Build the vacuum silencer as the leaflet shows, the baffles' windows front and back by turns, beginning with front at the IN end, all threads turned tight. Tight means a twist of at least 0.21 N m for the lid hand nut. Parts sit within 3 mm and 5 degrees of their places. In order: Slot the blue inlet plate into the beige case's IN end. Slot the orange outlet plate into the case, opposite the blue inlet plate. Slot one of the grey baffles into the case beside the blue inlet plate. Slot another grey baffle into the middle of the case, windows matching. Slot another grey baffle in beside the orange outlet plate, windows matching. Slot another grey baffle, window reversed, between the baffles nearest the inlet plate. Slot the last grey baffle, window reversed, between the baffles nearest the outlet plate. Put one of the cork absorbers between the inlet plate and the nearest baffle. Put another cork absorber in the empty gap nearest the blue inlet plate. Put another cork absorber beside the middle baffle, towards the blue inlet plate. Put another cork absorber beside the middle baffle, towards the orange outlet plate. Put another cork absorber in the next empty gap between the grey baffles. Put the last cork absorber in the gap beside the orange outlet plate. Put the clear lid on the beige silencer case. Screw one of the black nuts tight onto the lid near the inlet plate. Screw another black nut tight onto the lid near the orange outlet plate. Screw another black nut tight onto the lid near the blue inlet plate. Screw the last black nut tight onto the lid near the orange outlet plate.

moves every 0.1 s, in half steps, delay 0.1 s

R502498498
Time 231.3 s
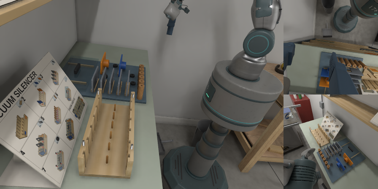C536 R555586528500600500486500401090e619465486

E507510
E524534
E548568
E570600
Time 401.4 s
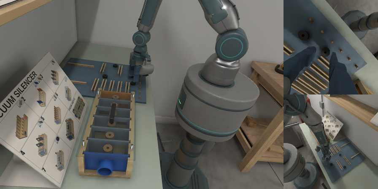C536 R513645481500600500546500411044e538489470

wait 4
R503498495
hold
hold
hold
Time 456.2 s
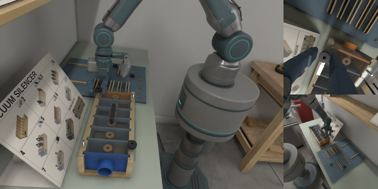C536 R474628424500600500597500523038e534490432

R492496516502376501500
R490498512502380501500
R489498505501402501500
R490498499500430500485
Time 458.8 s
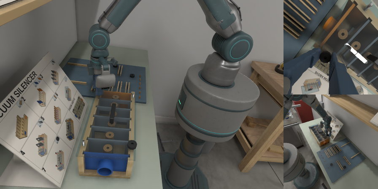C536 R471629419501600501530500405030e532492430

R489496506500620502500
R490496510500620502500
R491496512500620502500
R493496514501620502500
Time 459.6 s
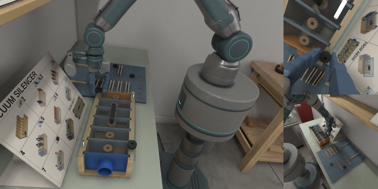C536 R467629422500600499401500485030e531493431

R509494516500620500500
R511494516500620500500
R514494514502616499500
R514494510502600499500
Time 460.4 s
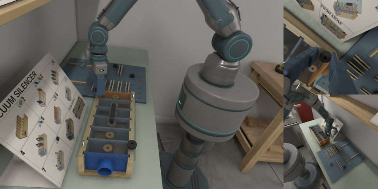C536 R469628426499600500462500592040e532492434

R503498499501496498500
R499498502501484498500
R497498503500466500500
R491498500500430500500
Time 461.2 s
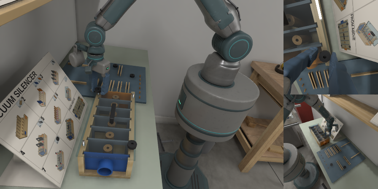C536 R466628424500600500407500537038e531493433

R502498483500378500500
R507496484500376500500
R511496486500376500500
R514498489500378500500
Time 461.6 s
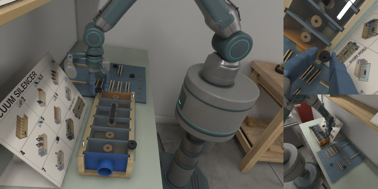C536 R467628420500600500413500451038e530494431

R517498490500378500500
R517496493500378500500
R519496497500378500500
R521498502499378498500
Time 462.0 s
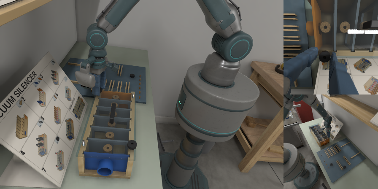C536 R469628418500600500482500402038e532492429

R520498507500378498500
R519498509500378500500
R516498513500376500500
R514496515500376500500
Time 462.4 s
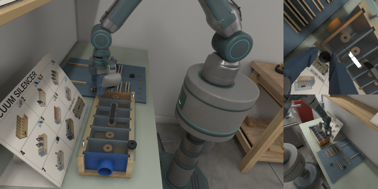C536 R473628419500600500565500424038e533491430

R511496517501378499500
R506496519502378499500
R502498520500378500500
R500498520500378500500
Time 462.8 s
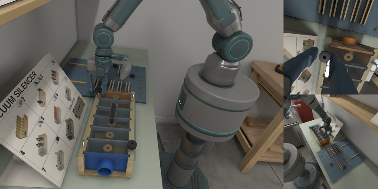C536 R475628423500600500600500502038e534490431

R497498520500378500500
R492498516502376501500
R490498512502380501500
R489496505501402501500
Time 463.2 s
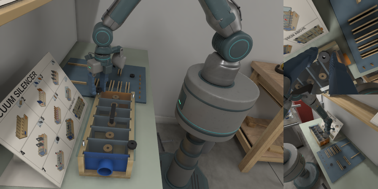C536 R473628426500600500562500579038e533490433

R491496501500430500485
R497498497500462500500
R499498498500486500500
hold
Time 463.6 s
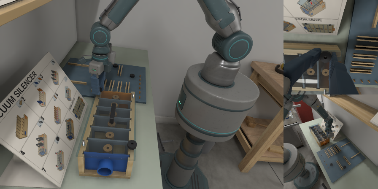C536 R471628426500600500523500597029e532491434

hold
R502496502500500500491
hold
hold
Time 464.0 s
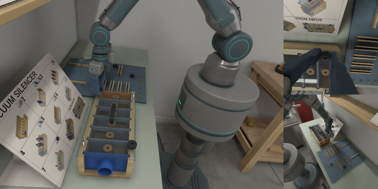C536 R471628426501600500522500597029e532491433

R506498501498528502500
R508498500498558502500
R512496497500588500500
R513496494499606498500
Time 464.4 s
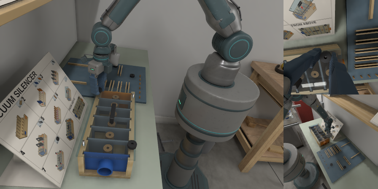C536 R472628426499600500548500588029e533491433

R511496491497616499500
R508496489497620500500
R505496489497620501500
R502496488497620501500
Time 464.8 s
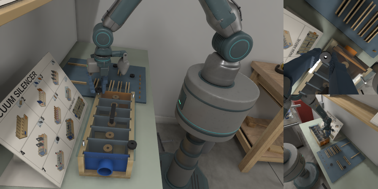C536 R474628423500600501597500523029e534490432

R499496490498620502500
R497496490498620502500
R493496492498620501500
R492496493498620501500
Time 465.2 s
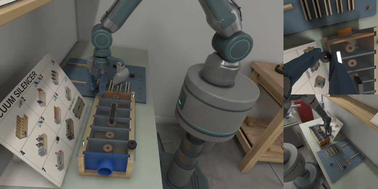C536 R473628420500600501581500442029e533490430

R490496495498620501500
R488496499499620502500
R488496501499620502500
R489496506499620504500
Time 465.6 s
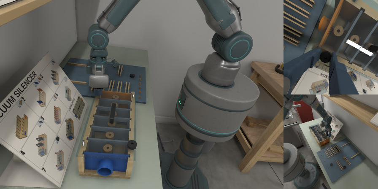C536 R471628419501600500509500400029e532492430

R490496508500620504500
R493496512500620502500
R493496514501620502500
R497496515500622500500
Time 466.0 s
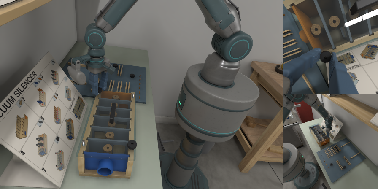C536 R468629420501600500430501429029e531493430

R499496517499622502500
R502496517499620502500
R506496518500620500500
R507496516500620500500
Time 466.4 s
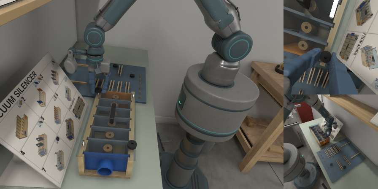C536 R467629423500600499400500507029e530493432

R511496516500620500500
R512496514500616500500
R512494511500598500500
R512494508500574500510
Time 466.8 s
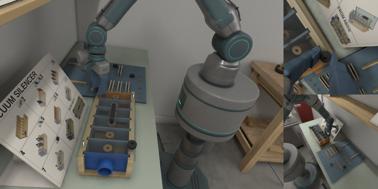C536 R468629425500600499439500579029e531493433

R509494504500542500509
R505494503
hold
R502498501500496500500
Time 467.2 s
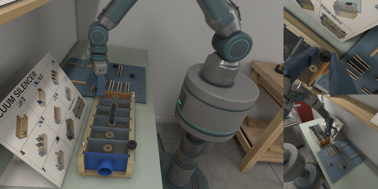C536 R469628426500600500462500592038e532492434

R498498504500484500500
R494498504500466500500
R491498500500430500500
R491498492500398500500
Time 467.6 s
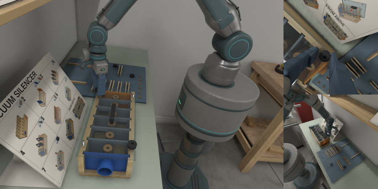C536 R468628426500600500446500584038e531492434

R493498487500380500500
R494496484501376502500
R498496483501376502500
R504498483500378500500
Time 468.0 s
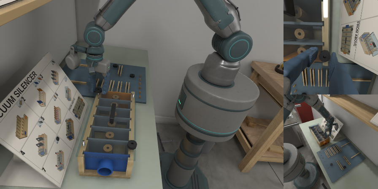C536 R466628423500600500401500515038e530494432

R508498484500378500500
R511498486500378500500
R514496488500378500500
R517496490500378500500
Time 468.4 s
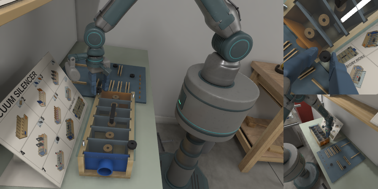C536 R467628420500600500425500433038e531493430

R517496493500378500500
R520496496500376500500
R521498502500376500500
R520498507500378500500
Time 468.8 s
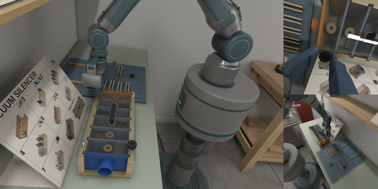C536 R471628418500600500505500400038e532492429

R519498509500378498500
R516498513501378498500
R514498515500378500500
R511498517501378501500
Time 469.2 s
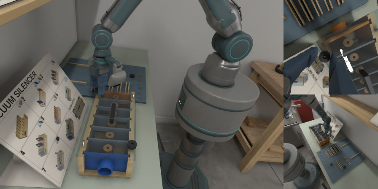C536 R474628420500600500580500440038e534490430

R507496519503378501500
R502496520502378499500
R500498520500376498500
R495498520500376500500
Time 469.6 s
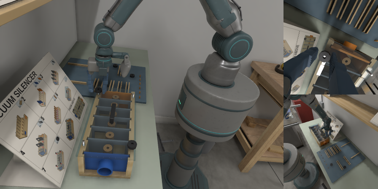C536 R474628424500600500597500523038e534489432

R492498516502378501500
R490496512502382501500
R489498505500402500500
R491498501500428500485
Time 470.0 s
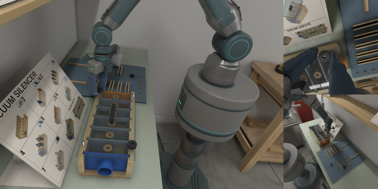C536 R472628426500600500546500589038e533490434

R497498497500462500500
R499496498501486502500
hold
hold
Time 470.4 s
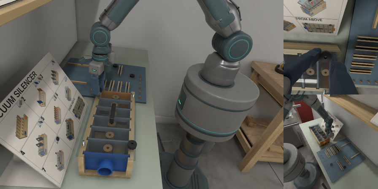C536 R471628426500600500522500597029e532491434

hold
R506496501500528500492
R508496500500556500500
R512496497498586501500
R513496494498608501500
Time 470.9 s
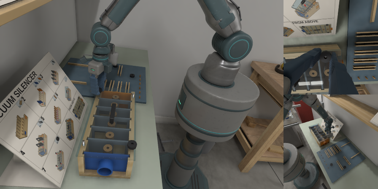C536 R472628426500600500541500591029e533491433

R511496491498618501500
R508496489499620501500
R505496489497620501500
R502496488497620501500
